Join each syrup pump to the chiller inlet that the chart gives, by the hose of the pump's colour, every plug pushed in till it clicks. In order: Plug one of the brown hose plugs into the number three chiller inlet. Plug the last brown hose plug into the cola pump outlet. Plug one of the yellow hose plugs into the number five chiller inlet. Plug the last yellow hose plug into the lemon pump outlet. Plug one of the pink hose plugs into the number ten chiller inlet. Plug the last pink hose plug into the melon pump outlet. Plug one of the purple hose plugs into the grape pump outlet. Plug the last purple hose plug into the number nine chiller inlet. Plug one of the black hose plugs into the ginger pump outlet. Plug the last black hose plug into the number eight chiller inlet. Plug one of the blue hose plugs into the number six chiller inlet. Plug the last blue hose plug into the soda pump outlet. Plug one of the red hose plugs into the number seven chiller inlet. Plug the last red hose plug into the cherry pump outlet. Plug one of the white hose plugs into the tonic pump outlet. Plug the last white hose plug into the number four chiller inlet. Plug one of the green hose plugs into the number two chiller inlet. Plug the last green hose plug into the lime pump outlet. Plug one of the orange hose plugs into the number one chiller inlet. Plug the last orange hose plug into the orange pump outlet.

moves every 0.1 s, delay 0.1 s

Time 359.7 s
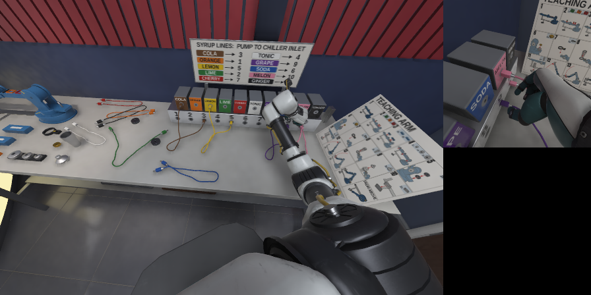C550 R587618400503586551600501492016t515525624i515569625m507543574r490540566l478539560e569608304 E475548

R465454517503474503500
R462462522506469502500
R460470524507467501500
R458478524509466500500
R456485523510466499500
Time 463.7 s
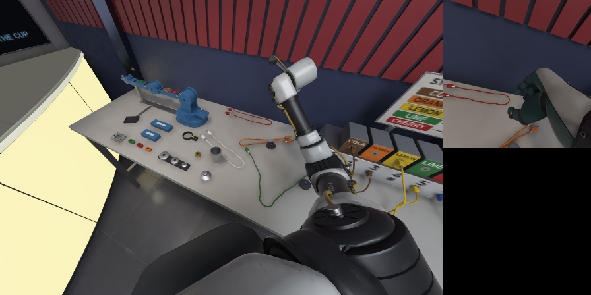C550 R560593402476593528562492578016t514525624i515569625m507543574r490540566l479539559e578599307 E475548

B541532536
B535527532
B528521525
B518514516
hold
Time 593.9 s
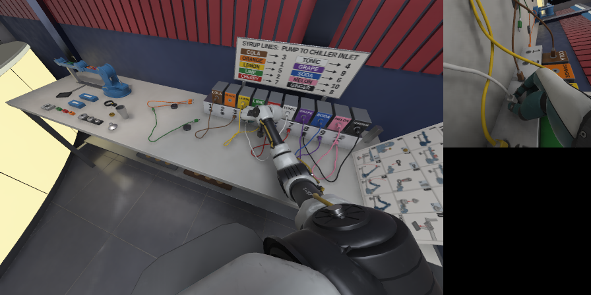C550 R537641421513579560406491533003t517534625i516557626m507546563r489543556l478542551e559611308 E475548

R504501508501497499500
R505501509501496499500
R505501507501495499500
R506501507501494499500
R506501508501495499500
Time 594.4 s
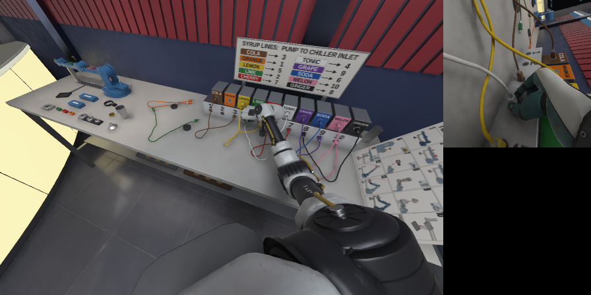C550 R537641423510579561404491527002t519535625i516557626m507546563r489543556l478542551e559609310 E475548

R506502509501496499500
R506502509501497499500
R506502509
R505502509501500499500
hold
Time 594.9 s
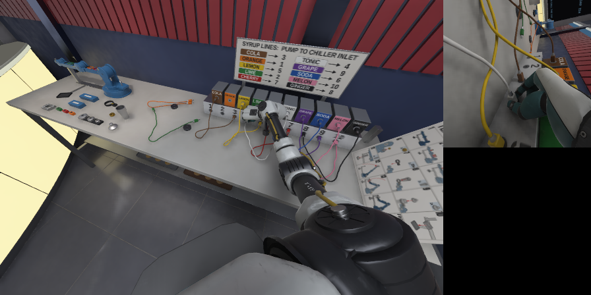C550 R538641424505579562402491520001t520537624i516559627m507546563r489543556l478542551e560606313 E475548

hold
R502502506500510499500t499519492i503477491
R500501504500519499500t499500500i500499500
R497501501499524499500t499498500i498502500
R495501498499523500500t498496500i494503499
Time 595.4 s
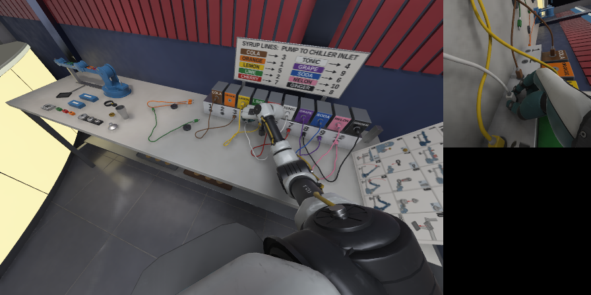C550 R538641423515579560407491535003t521536624i520562628m507546563r489543556l478542551e558609310 E475548

R497498498500516500500t499491500i498508499m500499503r500499502l500499501
R499496499t497490500i498510498m500498507r501496504l501498505
R499490496t496493500i497509498m500498507r500499505l500499504
R497484493t497499500m500499507r500499504l501498504
R495478488i496504499r500501506l501499504
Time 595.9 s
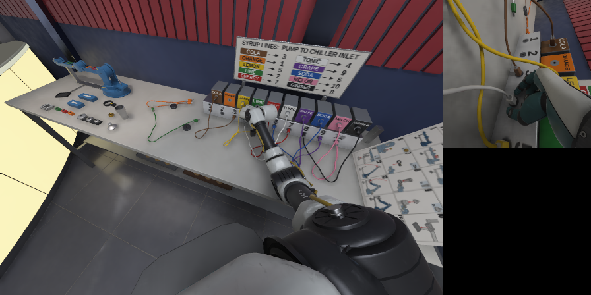C550 R537640421525580555414491551017t517524624i517568625m507544569r490541559l478540554e554614306 E475548

R493473484500500499500t499502500i499498500m500500503r500501504l501499504
R494465476500498494500i500496501m499501502r500500502l500500502
R496459471500497489500i501495501m499501502r500499501l500500501
R492454473501500489500m500500501
R485454481502504492500r500499501
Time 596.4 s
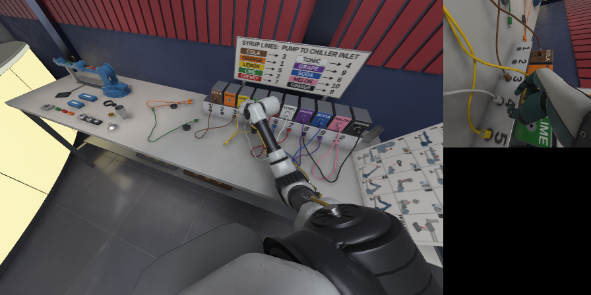C550 R534624411531576556413499549015t515526624i515568625m506544574r490541565l478539559e557615303 E475548

R471460494503508498500r500500501
R461467505505509503500
R457476509505508506500
R463483508504507506500
R478489504503504504500
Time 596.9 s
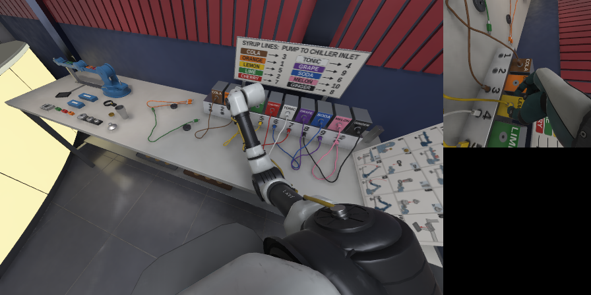C550 R519608411537573557419495559014t515526624i515567625m506543574r490540566l479539559e538615306 E475548

hold
hold
hold
hold
R498498499 B503501501
